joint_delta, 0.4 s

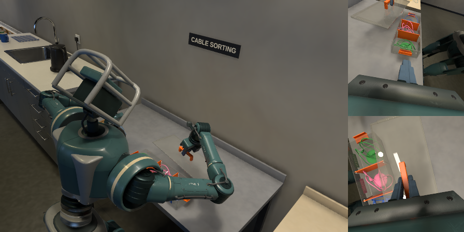R joints 70 29 -64 93 -97 83 -24, 497 -36 136, 5 43 -90, 99 -13 -1, 14. L joints 98 89 -115 104 -34 68 -96, 359 308 129, 0 -83 -55, -100 0 0, 0. Torso joints 358. Base. Camera -323 -706 917, 64 60 -48, 71 -70 7

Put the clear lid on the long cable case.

R475503479680487507618487 L500500500500500500500501 B500500500
